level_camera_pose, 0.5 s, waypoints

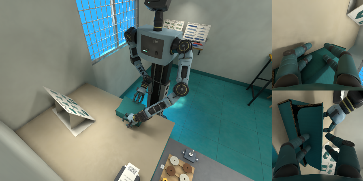R 4 781 728, -43 57 -70, -30 -82 -48, 40, tips 18 -29 131, 19 28 131, -19 28 131, -19 -28 131. L -77 863 591, -55 76 33, -64 -65 42, 30, tips 19 23 131, 19 -23 131, -19 -23 131, -19 23 131. Base. Camera 1711, 0 67 75, 100 0 0
R501695432457557430470418452040t500500500i500500500m500500500r500500500 L481716398445576533436435542030t500500500i500500500m500500500r500500500 B500500500

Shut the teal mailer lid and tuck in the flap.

R503701435464573442462431438040t501501501 L481716398445576533436436542029i500501500r500501499
